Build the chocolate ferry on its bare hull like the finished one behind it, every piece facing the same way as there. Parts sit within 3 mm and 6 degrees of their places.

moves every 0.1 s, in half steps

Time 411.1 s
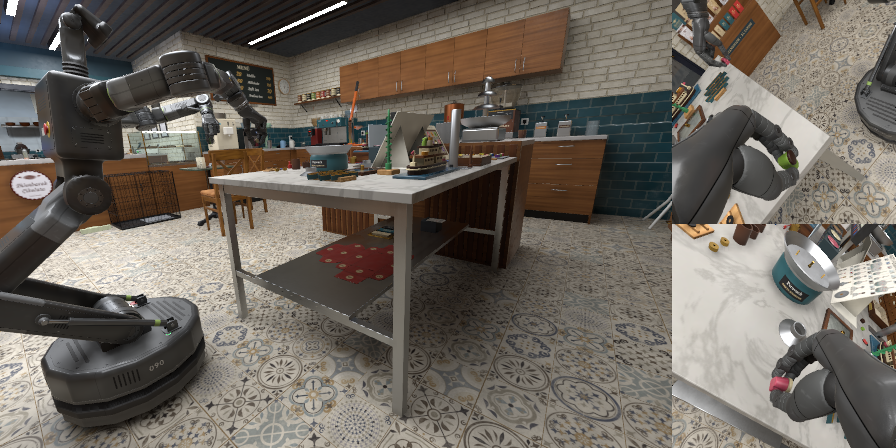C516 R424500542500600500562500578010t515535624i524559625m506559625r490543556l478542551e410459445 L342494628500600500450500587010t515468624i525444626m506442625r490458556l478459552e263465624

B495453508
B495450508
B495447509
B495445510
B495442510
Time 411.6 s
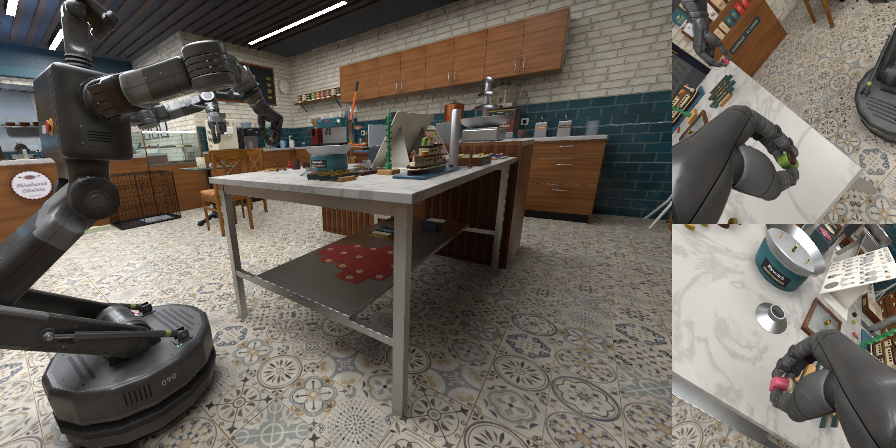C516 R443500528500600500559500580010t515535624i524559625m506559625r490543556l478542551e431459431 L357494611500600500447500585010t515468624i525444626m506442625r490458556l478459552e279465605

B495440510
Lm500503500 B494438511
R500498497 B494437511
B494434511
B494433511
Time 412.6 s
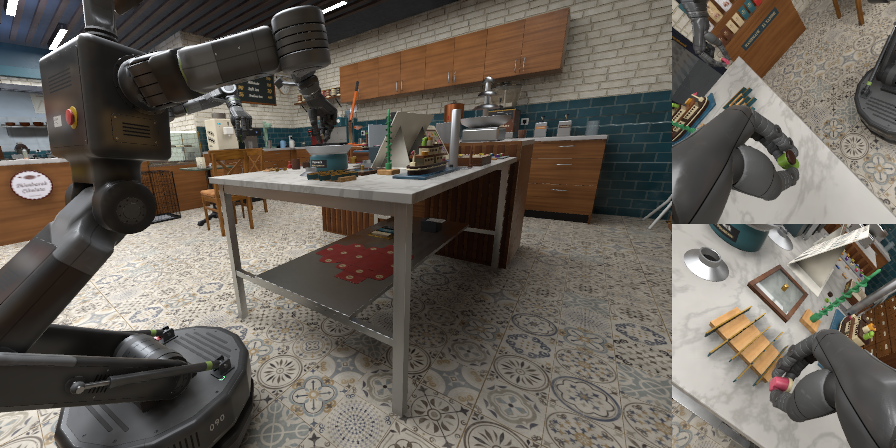C516 R493500494500600500552500585010t515535624i524559625m506559625r490543556l478542551e489459396 L401494569500600500440500580010t515468624i525444626m506442626r490458556l478459552e322465557

B494429512
B494428512
B494427512
B493428513
B494429512
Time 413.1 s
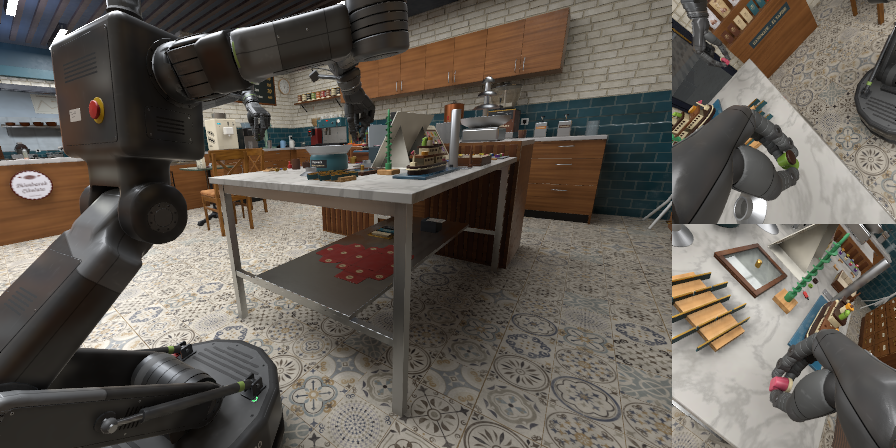C516 R521500478500600500549500587010t515535624i524559625m506559625r490543556l478542551e521459380 L426494549499600500437499577010t515468624i525444626m506442626r490458556l478459552e348465533

B494430512
B494430512
Lt501491498i498507498m500504498 B493433512
B494433511
B494435511
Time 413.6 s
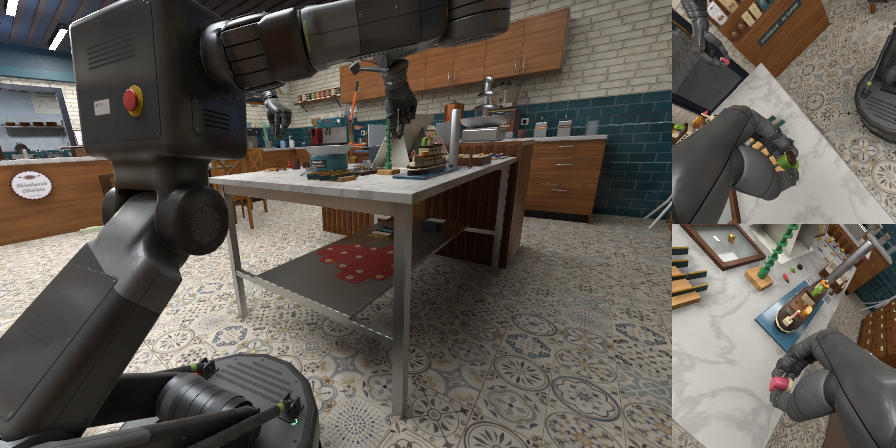C516 R548500463500600500545500589010t515535624i524559625m506559625r490543556l478542551e553459366 L450494530499600500433499575010t515469625i525445627m506443626r490458556l478459552e373465511

B494437511
B494439511
B495442510
B495444510
B495445509
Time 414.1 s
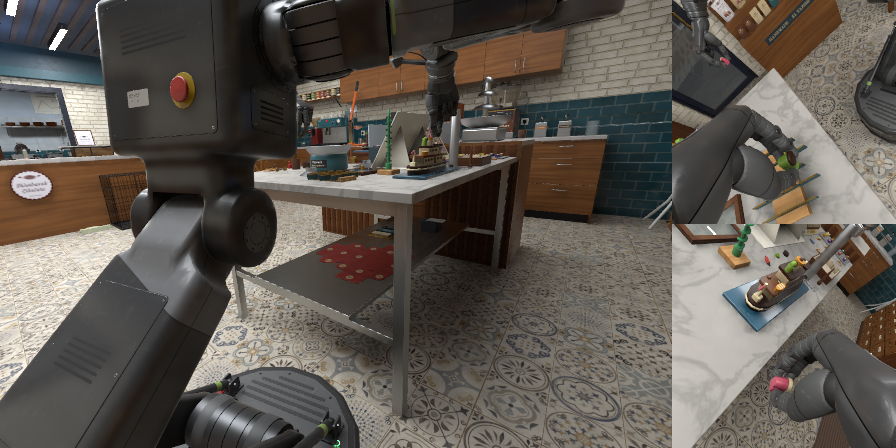C516 R572500452500600500541500591010t515535624i524559625m506559625r490543556l478542551e581459354 L471494515499600500431499572010t514469625i525445627m506443626r490458556l478459552e396465493

B495449509
B496451508
B496455508
B496458507
B496461507
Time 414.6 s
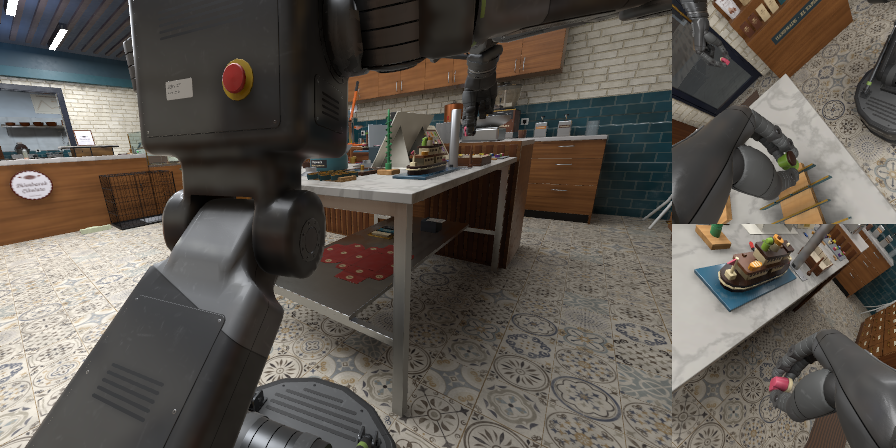C516 R592500443500600500539500592010t515535624i524559625m506559625r490543556l478542551e604459346 L489494504499600500429499570010t514469625i525445627m506443626r490458556l478459552e414465479

B497464506
B497468505
B497471505
B497475505
B498478504
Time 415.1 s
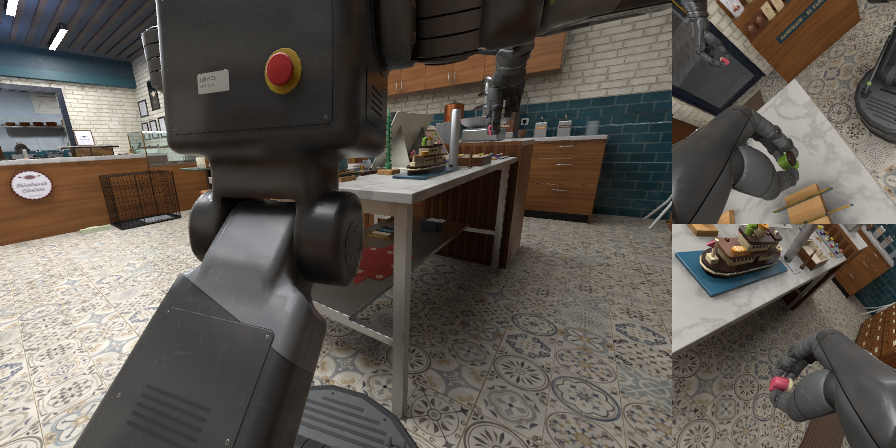C516 R604500438500600500537500593010t515535624i524559625m506559625r490543556l478542551e619459341 L500494497499600500427499569010t514469625i525445627m506443626r490458556l478459552e427465470

B498482503
B499486502
B499491501
B500494501
hold
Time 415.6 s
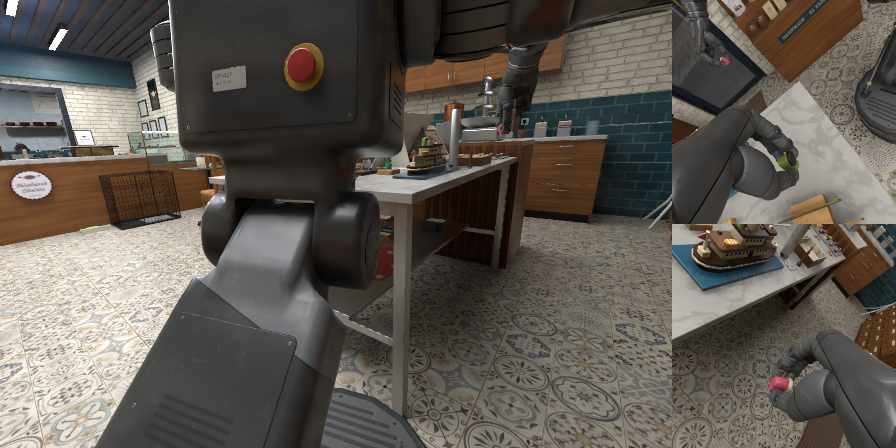C516 R609500437500600500536500593010t515535624i524559625m506559625r490543556l478542551e625459339 L504494494499600500427499568010t514469625i525445627m506443626r490458556l478459552e432465467

hold
hold
Lt503490497m500503498
B500499501
B501496502
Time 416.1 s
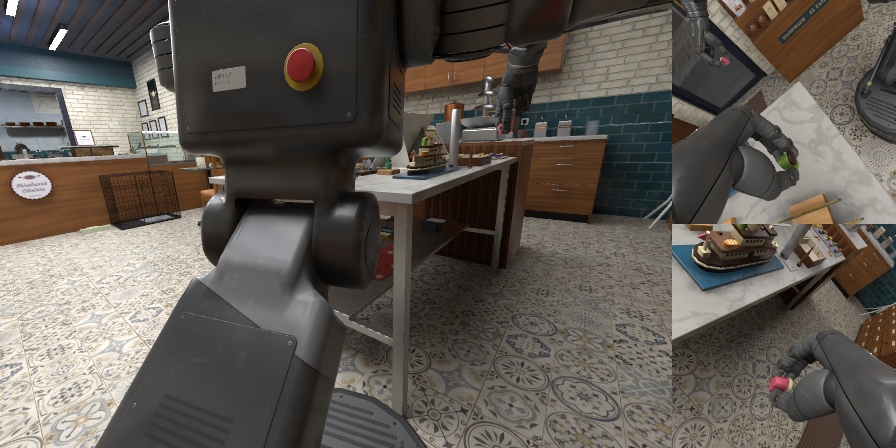C516 R608500437500600500536500593010t515535624i524559625m506559625r490543556l478542551e625459339 L504494494500600500427499568010t515468625i525445627m506443625r490458556l478459552e432465467

B501493505
B502489508
B502486511
B503482513
B504478515
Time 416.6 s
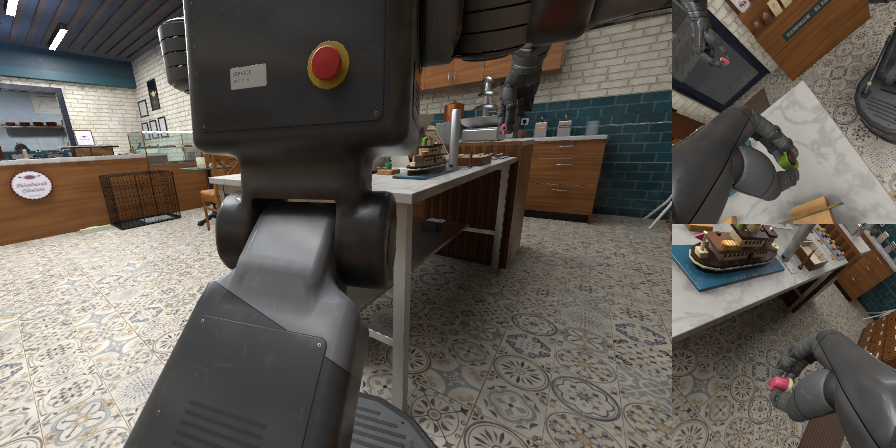C516 R612500440500600500533500594010t515535624i524559625m506559625r490543556l478542551e632459342 L506494494500600500424500565010t515468624i525445627m506443625r490458556l478459552e435465463

B505475517
B505472520
B506469522
B507466525
B507462527
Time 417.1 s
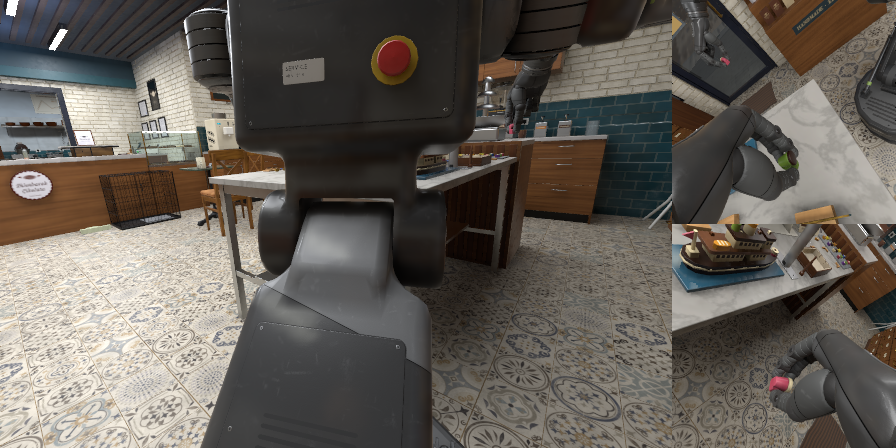C516 R621500447500600500525500597010t515535624i524559625m506559625r490543556l478542551e648459351 L511494492500600500419500559010t515468624i525445627m506443625r490458556l478459552e442465457

B508459530
B508456531
B509453533
B510450535
B511448538
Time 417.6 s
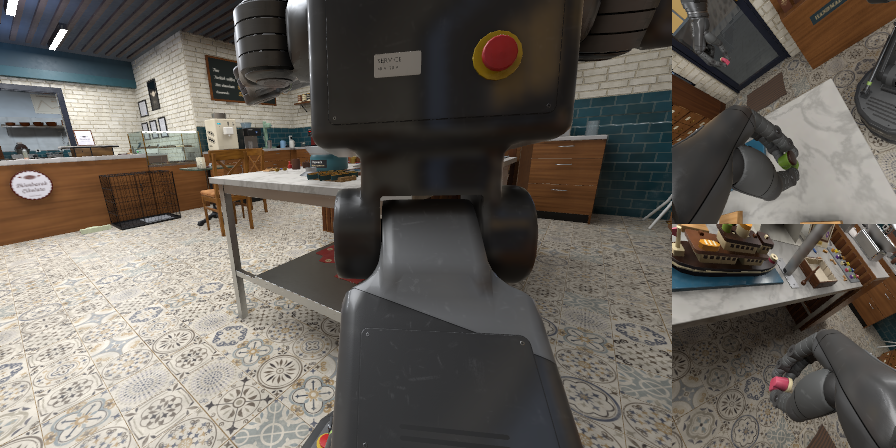C516 R634500459500600500513500599010t515535624i524559625m506559625r490543556l478542551e671459366 L519494490500600500413499549010t515468624i525445627m506443625r490458556l478459552e454465447

B511446539
B512444541
B512442542
B513439544
B513437545
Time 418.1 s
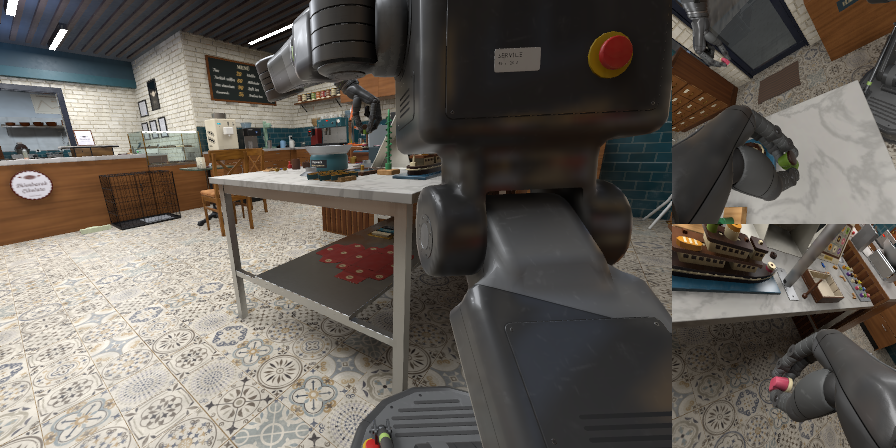C516 R647500476500600500498500600010t515535624i524559625m506559625r490543556l478542551e697459390 L528494489500600500406500535010t515468624i525445627m506443625r490458556l478459552e471465437

B514436546
B514434547
Lt501490497i498507497m500502499 B514433548
B514432550
B515431550
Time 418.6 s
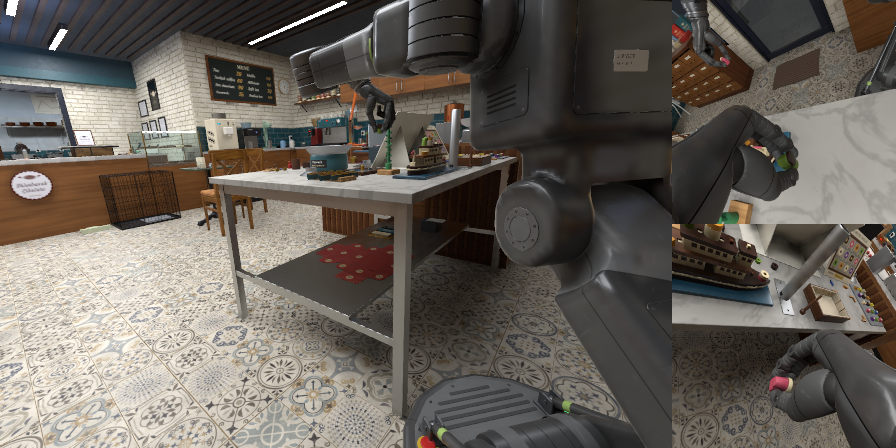C516 R659500498500600500480500598010t515535624i524559625m506559625r490543556l478542551e723459422 L540494490499600500402499518010t514468624i525445626m506442625r490458556l478459552e492465429

B515430550
B515429551
B515429552
B516428552
B516429551
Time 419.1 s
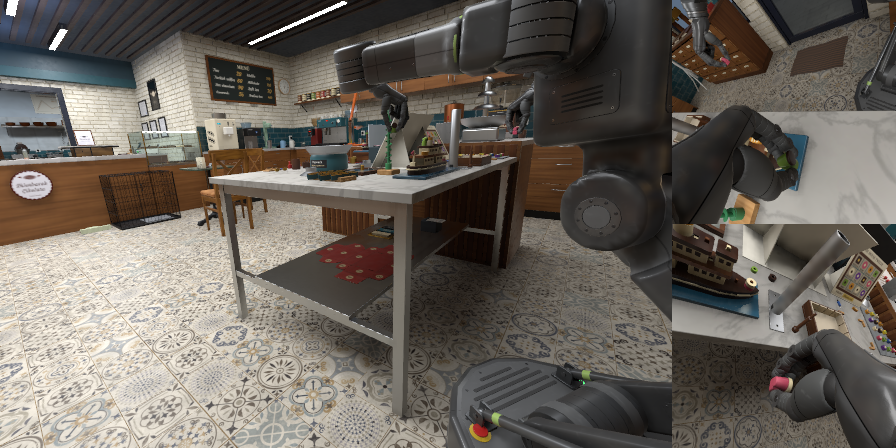C516 R667500524500600500462500592010t515535624i524559625m506559625r490543556l478542551e745459461 L552494494499600500400499499010t514468624i525445626m506442625r490458556l478459552e516465424

B515429551
B515429551
B515429551
B515430551
Lt503491498m500503499 B515430551
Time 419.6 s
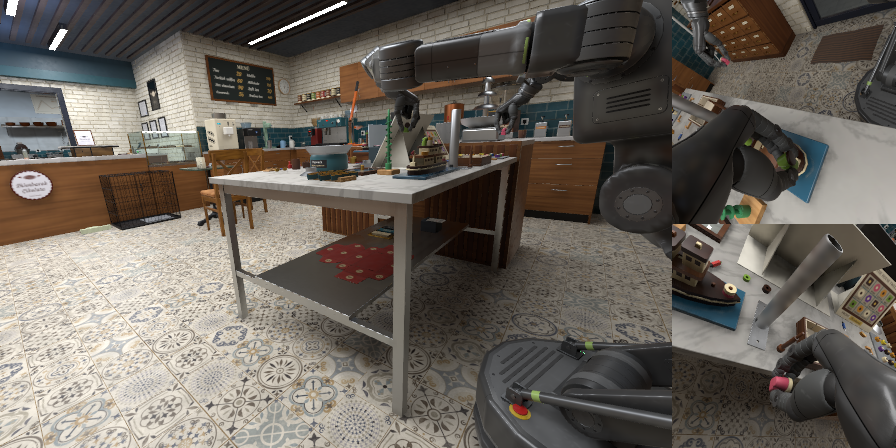C516 R670500550500600500445500584010t515535624i524559625m506559625r490543556l478542551e758459503 L562494499499600500402499480010t514468624i525445626m506442625r490458556l478459552e541465424

B515430550
B515431549
B514433548
B514436547
B513437546
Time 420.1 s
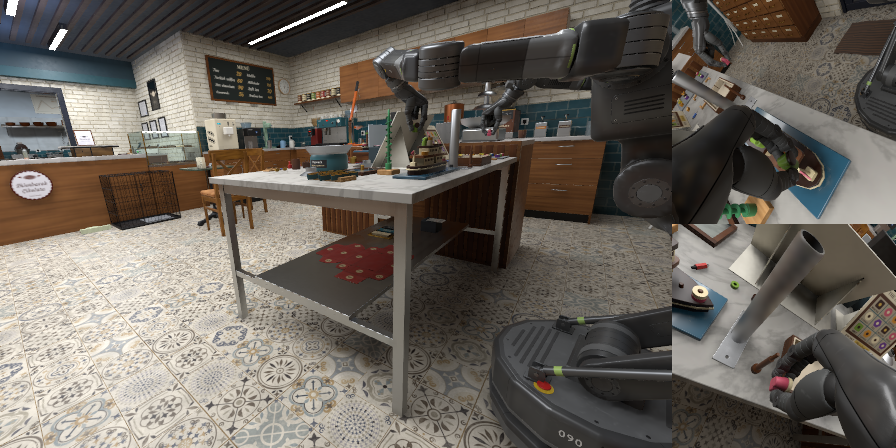C516 R668500575500600500431500573010t515535624i524559625m506559625r490543556l478542551e763459545 L571494506499600500407499463010t515468624i525445626m506442625r490458556l478459552e564465428

B513439544
Lt503489497i498508497r499499499l500499499 B512439543
B512442541
Lm500504498 B512443541
B511446539
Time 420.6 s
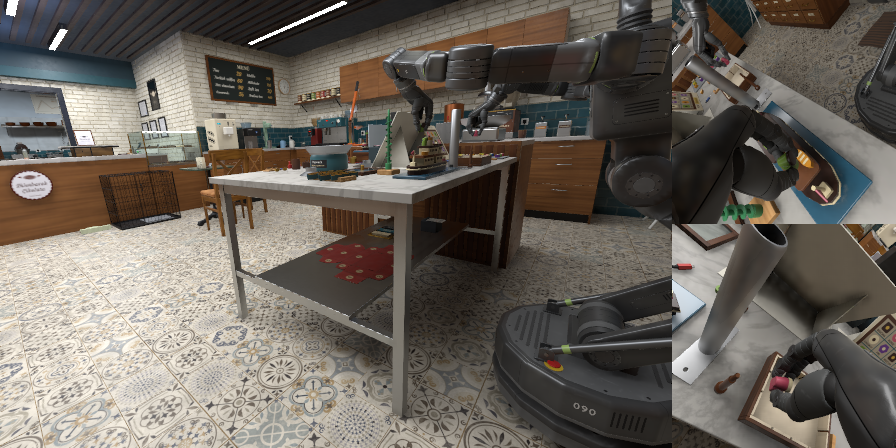C516 R663500597500600500421500561010t515535624i524559625m506559625r490543556l478542551e762459582 L578494513500600500414499449010t515468624i525445626m506442625r490457556l478458551e583465435

B510449537
Lt503488497 B510451535
Lm500503499 B509454533
B508457531
B508461528
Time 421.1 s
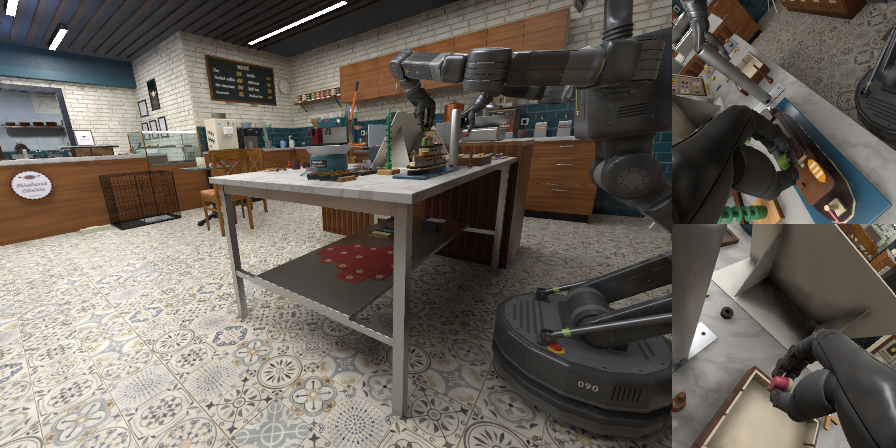C516 R657500613500600500414500551010t515535624i524559625m506559625r490543556l478542551e756459611 L583494520500600499421499439009t515468624i525445626m506442625r490457556l478458551e597465443

B507463526
B506467524
B506470522
B506472520
B504476517
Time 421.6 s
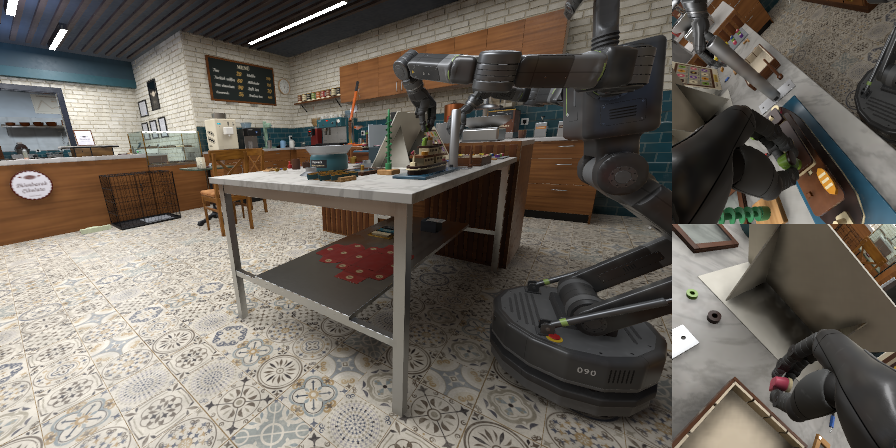C516 R651500623500600500410500544010t515535624i524559625m506559625r490543556l478542551e750459631 L585494524500600499426499433009t515468624i525445626m506442625r490457556l478458551e606465449

B503480515
B503483512
B503486510
B502490507
B501494504
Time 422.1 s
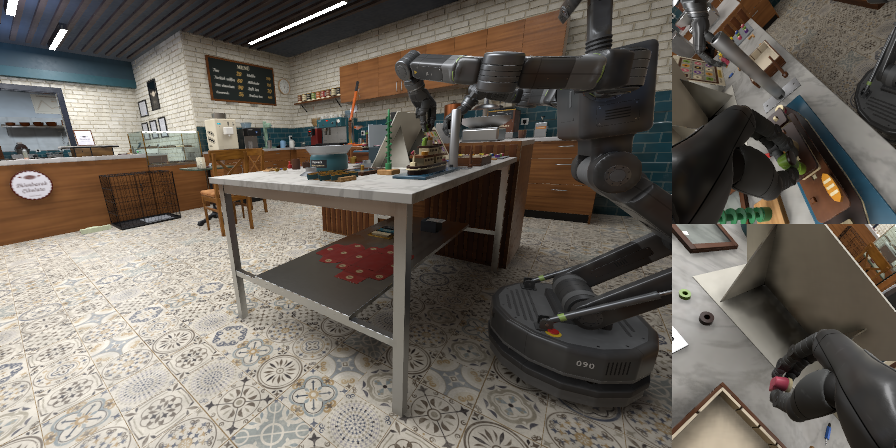C516 R649500628500600500408500540010t515535624i524559625m506559625r490543556l478542551e747459640 L586494526500600499429499430009t515468624i525445626m506442625r490457556l478458551e611465453

hold
hold
hold
hold
hold
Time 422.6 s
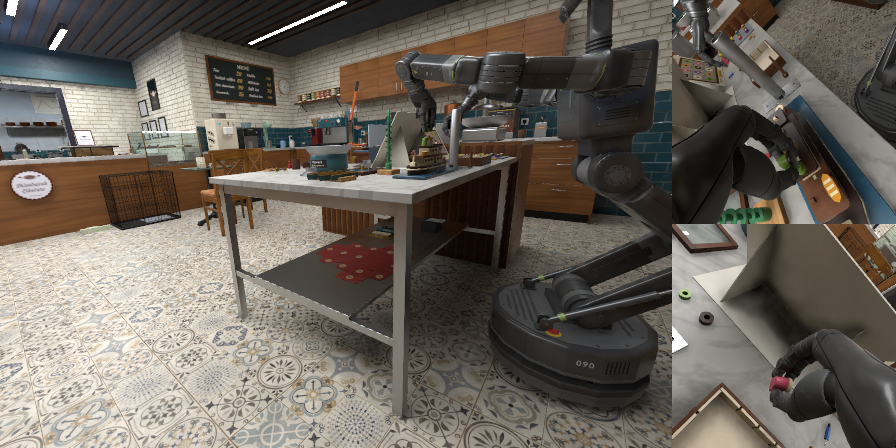C516 R649500628500600500408500540010t515535624i524559625m506559625r490543556l478542551e747459641 L586494526500600500429499430009t515468624i525445626m506442625r490457556l478458551e611465453

R501498499 L503498500500494500500
L506498503500484500500
L507498507500470500500
L510498513500460500500
L513498515500448500500
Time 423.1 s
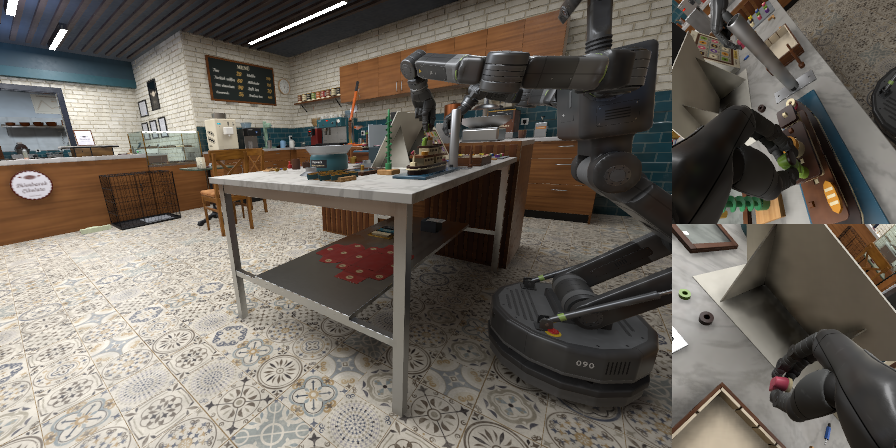C516 R649500628500600500408500540010t515535624i524559625m506559625r490543556l478542551e747459641 L588494529500600499446499416009t515468624i525445626m506442625r490457556l478458551e611465449

L516498518501442499500
L517498520501438499500e505492460
L516498521500438500500e507484465
L516498521500438500500
L516498521501438499500
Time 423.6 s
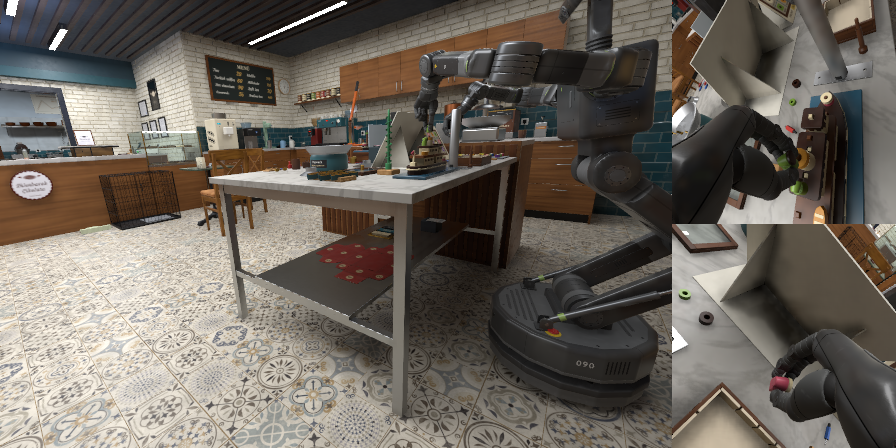C516 R649500628500600500408500540010t515535624i524559625m506559625r490543556l478542551e747459641 L591494534501600499496499400009t515468624i525445626m506442625r490457556l478458551e613463440

L517498520501438499500
L517496520501438501500t503487496i497509497m500505498
L517498520500436500500
L516500521501436499500
L514504520501438499500e499472524
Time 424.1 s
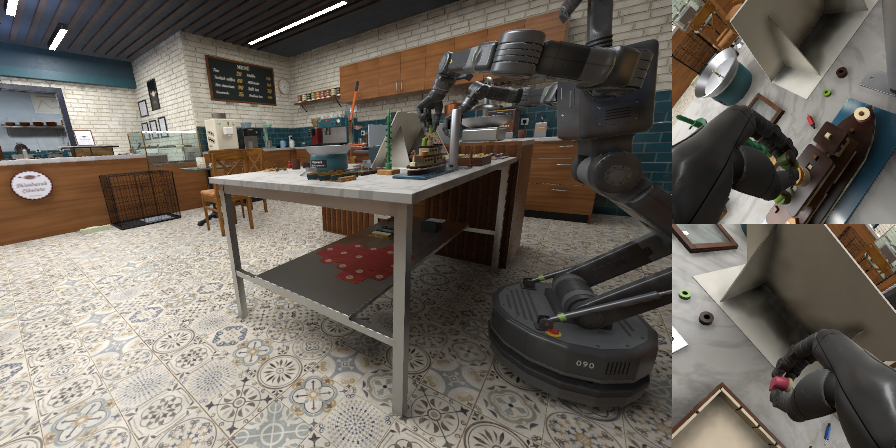C516 R649500628500600500408500540010t515535624i524559625m506559625r490543556l478542551e747459641 L595495540502600500548499412009t515468624i524444626m506442625r490457556l478458551e613458440

L514506520501438499500
L514508517500438500500
L513512515501440501500
L510514510501448501500
L507516507501460499500
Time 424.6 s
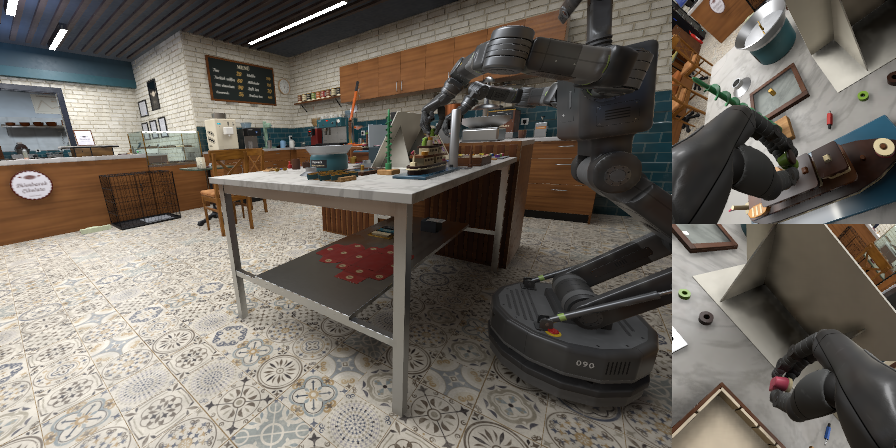C516 R649500628500600500408500540010t515535624i524559625m506559625r490543556l478542551e747459641 L598498544501600501583500445009t515468624i524444626m506442625r490457556l478458551e613454449

L504522501501476499500
L503526500
L503516497500498500500
L501504499
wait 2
L501500496500502500500
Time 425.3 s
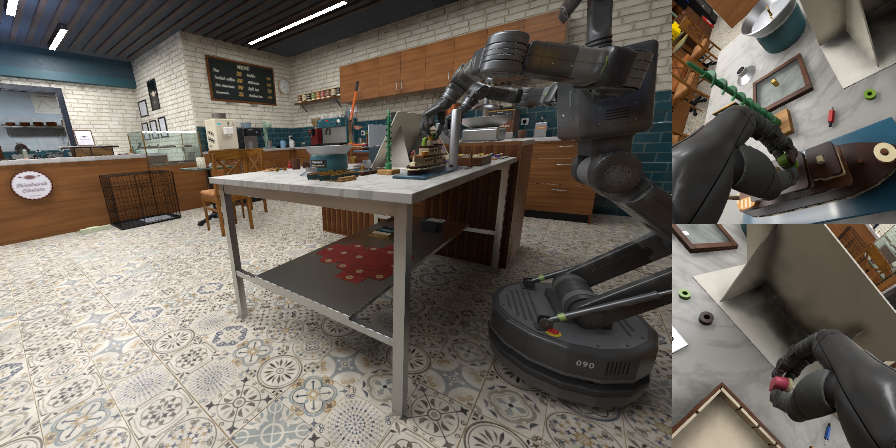C516 R649500628500600500408500540010t515535624i524559625m506559625r490543556l478542551e747459641 L598502545501600502587500451009t515468624i524444626m506442625r490457556l478458551e612455452

L501502493503504500500t502488496e501498490
L501506493507506501500
L500506492507508501500
L501508493506506500500
L500506494503504500500
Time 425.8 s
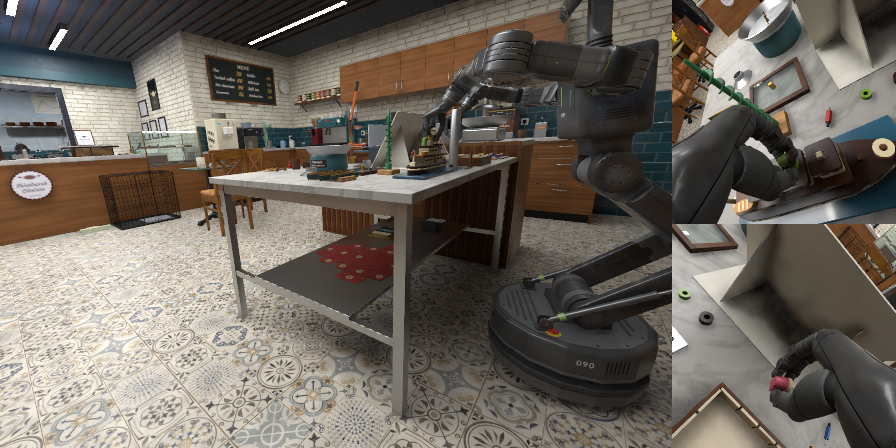C516 R649500628500600500408500540010t515535624i524559625m506559625r490543556l478542551e747459641 L598504544501600505585502447010t515468624i524445626m506443625r490457556l478458551e612457448

L501506499
L500508497
L501508499
L501508496
hold
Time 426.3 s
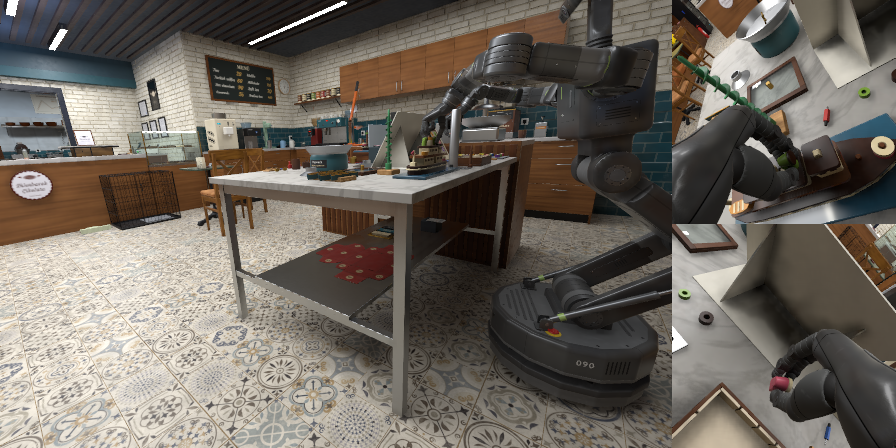C516 R649500628500600500408500540010t515535624i524559625m506559625r490543556l478542551e747459641 L598506544501600506584502446010t515468624i524445626m506443625r490457556l478458551e612458448

L500502497
Rt503511497m500498499
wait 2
Lt501493498i499504498m500502499
L501498499t500499500i500500501m500501500
Lt500501500i500499500m500499500
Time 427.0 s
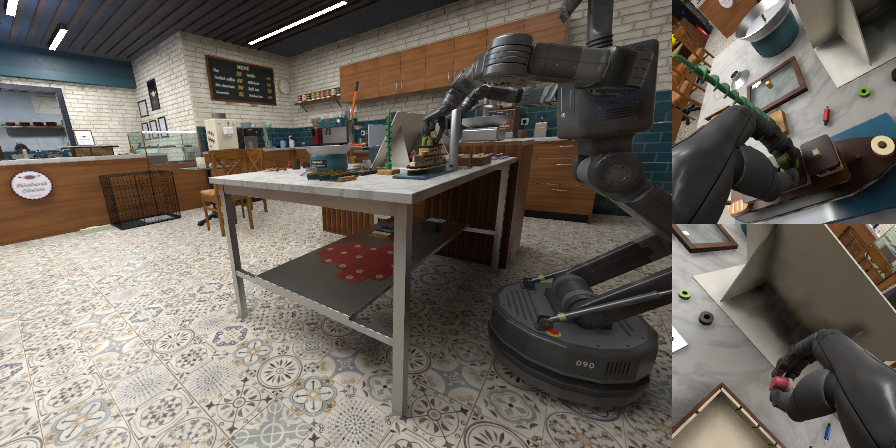C516 R649500628500600500408500540010t515535624i524559625m506559625r490543556l478542551e747459641 L598506544501600506584502446012t515469624i524443627m506442625r490457556l478458551e612458448

R499496496 Lt500501500i500499500m500498500
R489496492500502500500 Lt500502500i499498499m500497500
R471494483500504500500 L501496496t500502500i500493500m500497500
R443494473499508501500 L501490496t501506500i500485498m500493500r500502504l501502502
R419492460497512500500 L501480496i501483497r500501504l500501502
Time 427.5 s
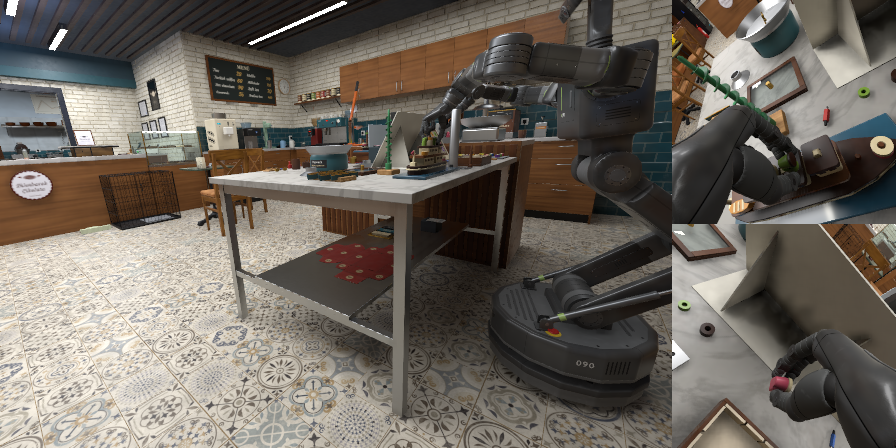C516 R641499624500600499410500544010t515535624i524559625m506559625r490543556l478542551e740457641 L598505544501600506584502446023t515475625i523437627m506436625r490458558l478459552e612458448

R399492449497514500500 L500466497t501502500i501488498m500495500r500502507l500501504
R387490441497516500500e367466479 L500454494t500498500i500498499l500501503
R387490432497518503500e365466467 L500438477500504500500t500497500i500503500r500500504l501502505
R394488422497518503500 L499432455499508501500i500504500r500500502l501501504
R407488409497516503500 L499450418497510500500i500502500r500500502l501501503
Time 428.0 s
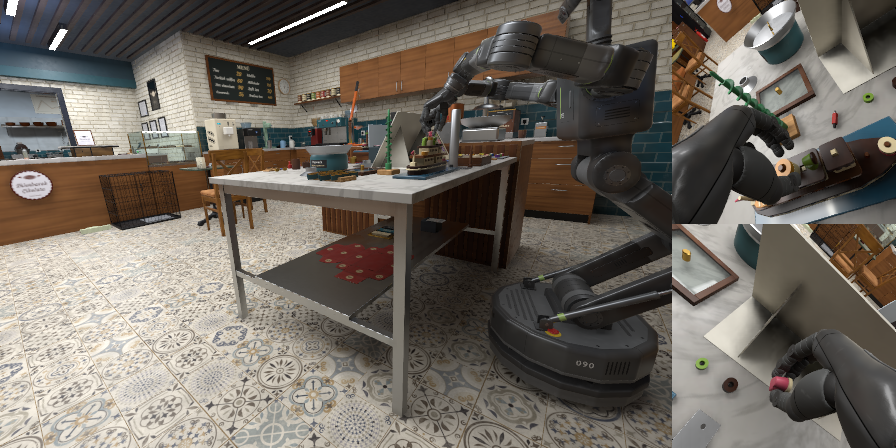C516 R614498608499600496417502556010t515535624i524559625m506559625r490543556l478542551e709449634 L598493538500600505582502444026t515474625i524432625m506433625r490459564l478461558e613453444

R418486395496516501500 L498478393497512500500t500499500e524500398
R438488384496518501500e399478435 L497504377497512500500r500500501l500500501e534514379
R456488373497518503500e408476431 L497512377496514501500e542520382
R480488372497518503500e424478432 L498514384496514501500e548526390
R495490370497516503500e433482432 L498514393496512501500e552524403
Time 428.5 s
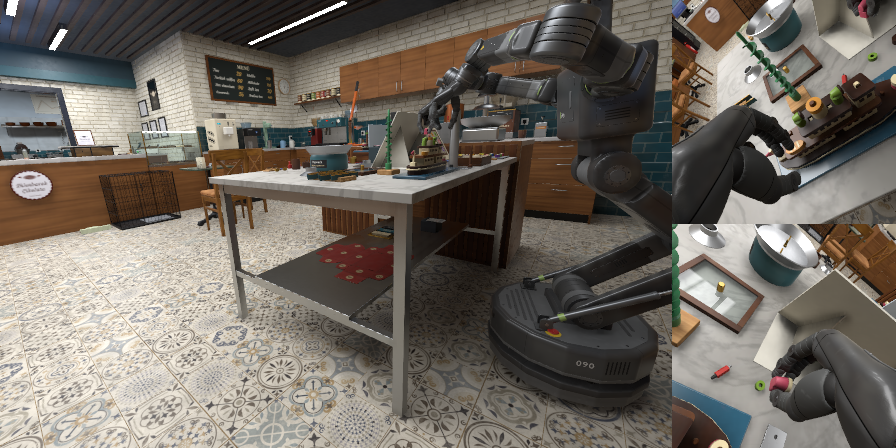C516 R602495577497600493427503568010t515535624i524559625m506559625r490543556l478542551e685444618 L597494509500600502576501435025t515473625i524433625m506433625r490459566l478461559e623456416

R507490373497516503500e438484429 L500520414497510500500
R510496378496516501500e442486427 L500528436497508500500
R510510398496514501500 L502530463
R506526425496512501500 L501524484
R505532460 L501512499
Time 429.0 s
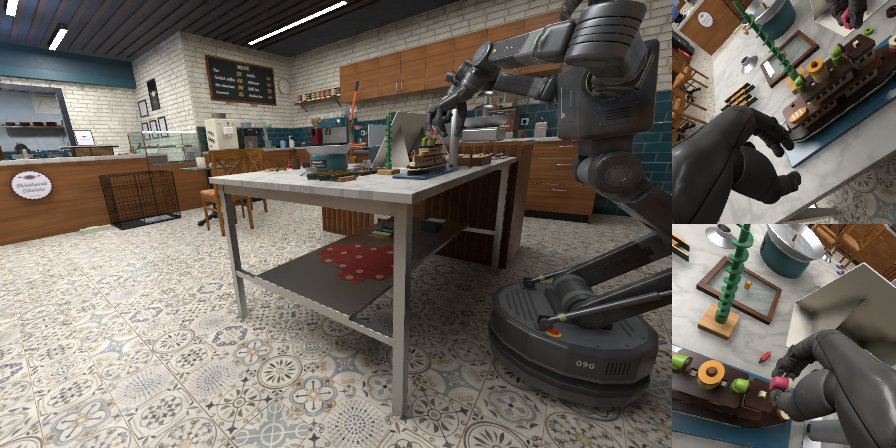C516 R604498552495599491435504576010t515535624i524559625m506559625r490543556l478542551e672442601 L597501497500600501573501431025t515473625i524433625m506433625r490459566l478461559e632461403

R503530486 L503504503
R503518500
hold
hold
hold
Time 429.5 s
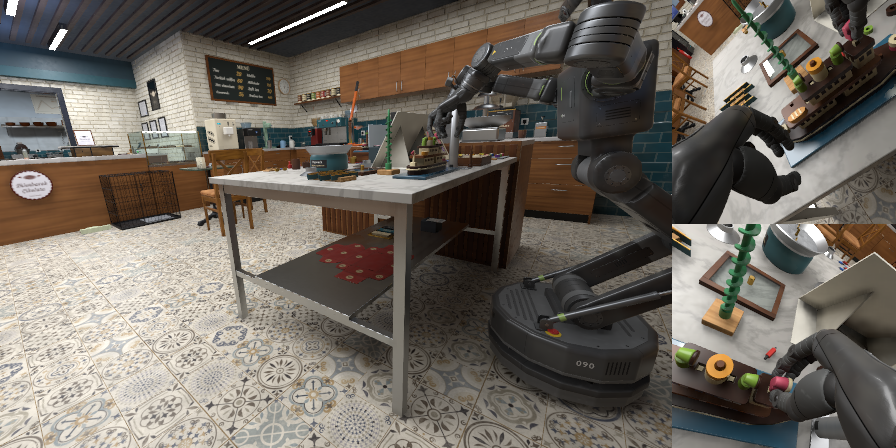C516 R604501551495599491435504576010t515535624i524559625m506559625r490543556l478542551e670444600 L597501497500600501573501431025t515473625i524433625m506433625r490459566l478461559e632461403

hold
R503498503 L503496503
L501496504
R503498503
hold
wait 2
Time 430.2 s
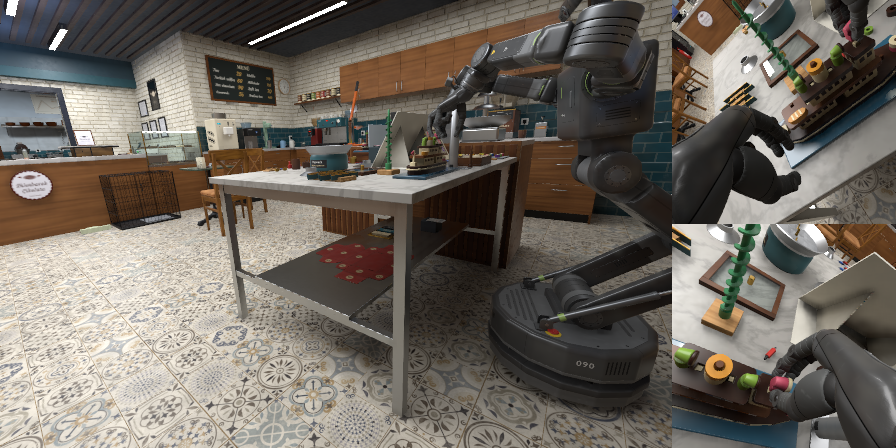C516 R604501551495599491435504576010t515535624i524559625m506559625r490543556l478542551e670445600 L597501497500600501573501431025t515473625i524433625m506433625r490459566l478461559e632461403

R504502501499504501500
R506506503499506501500
R507510501499508501500
R506510500499506501500
R503508500
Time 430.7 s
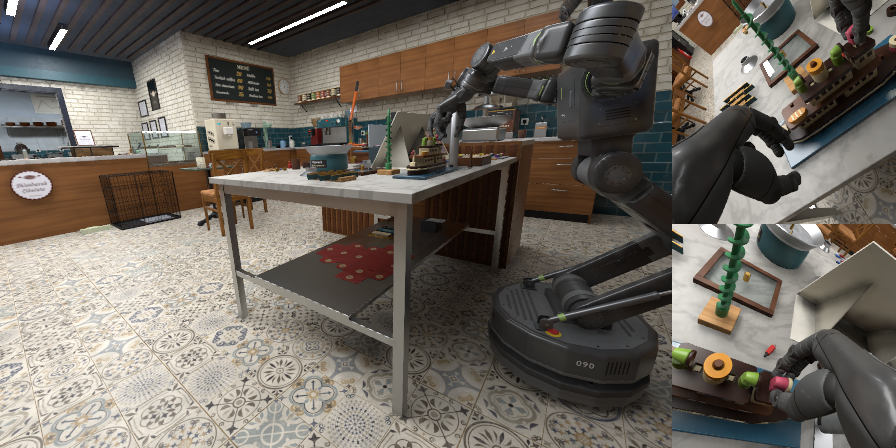C516 R605504551494599490439504579010t515535624i524559625m506559625r490543556l478542551e670446600 L597501497500600501573501431025t515473625i524433625m506433625r490459566l478461559e632461403

R503508503
R503506503
R504506501
R503506500
hold
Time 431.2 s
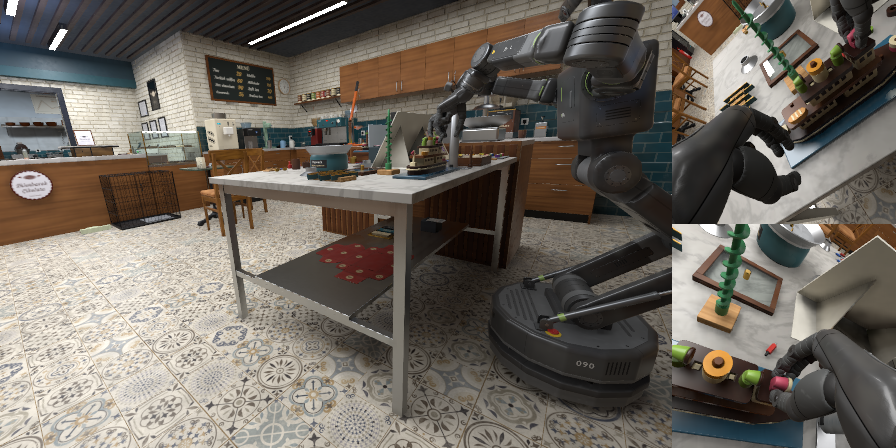C516 R605505551493599490439504579010t515534625i524559625m506558625r490543556l478542551e670447601 L597501497500600501573501431025t515473625i524433625m506433625r490459566l478461559e632461403

hold
Rt502509497i499493497m500498500
Rt501504499i499497499m500499500
R503500500t500499500i500501500m500501500
Rt500499500
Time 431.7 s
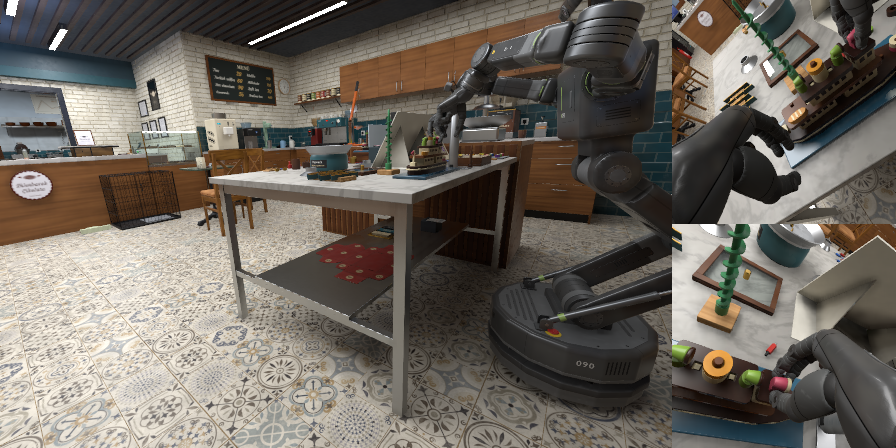C516 R605506551493599490439504579012t515533625i524560625m506559624r490543556l478542551e669447600 L597501497500600501573501431025t515473625i524433625m506433625r490459566l478461559e632461403

Rt500499500i500502500m500503500
R503498500t500498500i500502500
R501490501t500495500i500505500m500506501
R501478501t500491500i500510500m500513501r500500503l500499501
R503462503t500487500i500513500m500516501r500499504l501498505e507476498
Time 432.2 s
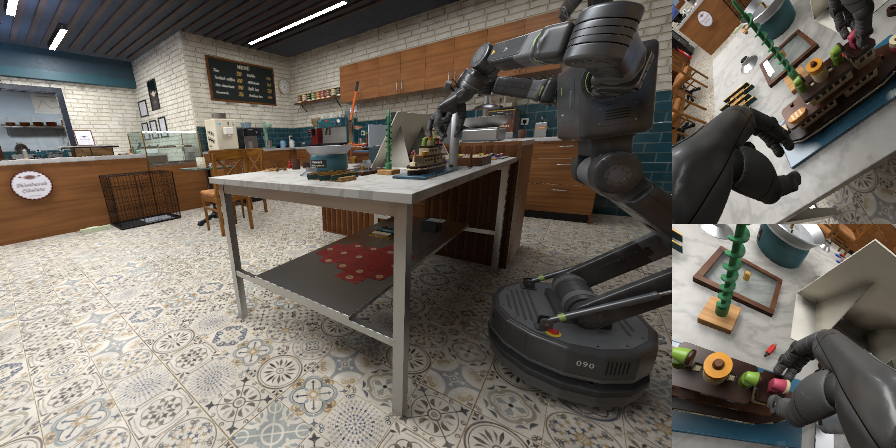C516 R605503551494599490439504579028t515526625i524569625m506569625r490543558l478541552e670446600 L597501497500600501573501431025t515473625i524433625m506433625r490459566l478461559e632461403

R508450500m500511500r500498507l500498504
R527436490501504499500m500504500r500499504l501499506
R552434475501508499500r500501503
R583454461503510497500r500500502l501500504
R605480452503510497500l500500502e511454483
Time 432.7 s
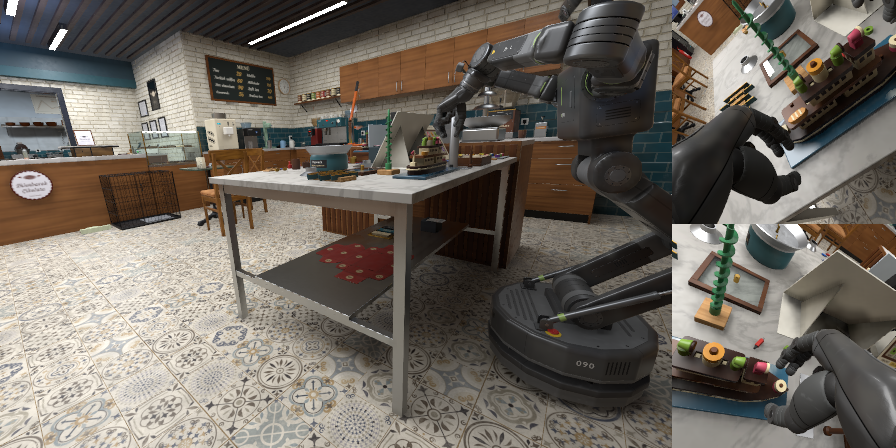C516 R617491546494599491443504582043t515518625i524576625m506576625r490542564l479539559e672438599 L597501497500600501573501431025t515473625i524433625m506433625r490459566l478461559e632461403

R615502450503510497500r500499501e512444473
R618510450503510497500r500499501e515432459
R621514459504512496500e512442459
R623516474504512496500r500499501e519440460
R613520513503512494500e530454493
